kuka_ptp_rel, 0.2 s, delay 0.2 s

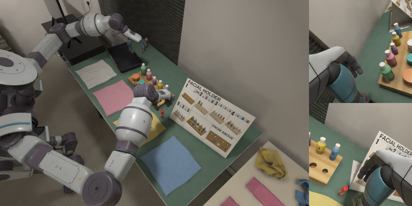R joints 134 56 -87 106 -110 69 -134, 814 -229 168, 3 1 -100, 99 15 3, 46, tips 21 25 153, 30 91 155, 6 92 155. L joints 125 57 -74 92 87 -64 3, 862 295 187, 6 -3 -100, -85 52 -7, 56, tips 21 -20 153, 30 -97 155, 6 -97 155. Torso joints 279. Base. Camera 506 -806 1054, 25 55 -80, 91 -42 -1

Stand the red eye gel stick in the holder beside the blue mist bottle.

R: PTP_REL {A1 -0.60, A2 -0.99, A3 -0.42, A4 -0.20, A5 -1.55, A6 -0.18, A7 1.22}
L: PTP_REL {A1 -0.58, A2 -0.50, A3 0.17, A4 -5.30, A5 -0.46, A6 0.96, A7 -2.07}
L: GRIP(56.1)
SET_torso({t1 2.3})
